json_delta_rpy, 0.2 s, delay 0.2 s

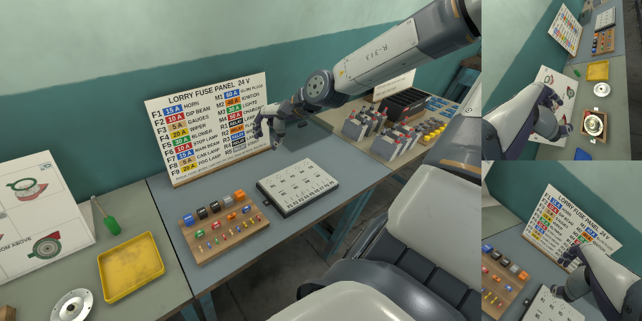R 450 -450 270, 10 9 -99, 99 -2 10, 46, tips 15 16 124, 24 77 125, 6 78 125, -10 40 66, -21 39 60. L 537 335 349, 1 1 -100, -50 86 0, 27, tips 15 -17 124, 15 -76 125, 6 -44 74, -10 -40 66, -21 -39 60. Base. Head -41 42. Camera 113 -55 653, 56 -49 -67, -66 -75 0

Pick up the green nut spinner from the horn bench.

{"right": {"position": {"x": 14.2, "y": 6.5, "z": -9.0}, "rotation": {"roll": 3.7, "pitch": -4.3, "yaw": -1.3}}, "left": {"grip": 0.29}}
